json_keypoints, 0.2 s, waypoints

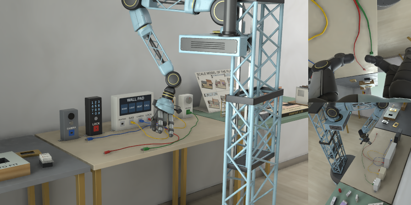R 367 146 73, 13 36 -92, -85 52 8, 27, tips 0 -26 158, 30 125 157, 0 24 160, -30 125 157. Base. Camera -912 1798 638, 60 -77 -20, -79 -62 1
{"arm": {"points": [351.1, 102.8, 183.7, 386.6, 134.2, 71.0, 346.7, 158.4, 74.9], "thumb": [0.0, -26.1, 158.2], "index": [30.3, 124.6, 156.8], "middle": [0.0, 24.0, 160.2], "ring": [-30.3, 124.6, 156.8]}, "base": [0.0, 0.0, 0.000]}

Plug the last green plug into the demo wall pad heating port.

{"arm": {"points": [343.3, 150.8, 180.8, 376.4, 184.6, 68.0, 334.1, 205.1, 71.6], "thumb": [0.0, -25.9, 158.4], "index": [30.3, 125.2, 157.2], "middle": [0.0, 24.3, 160.3], "ring": [-30.3, 124.2, 157.4]}, "base": [0.2, 0.0, 0.001]}
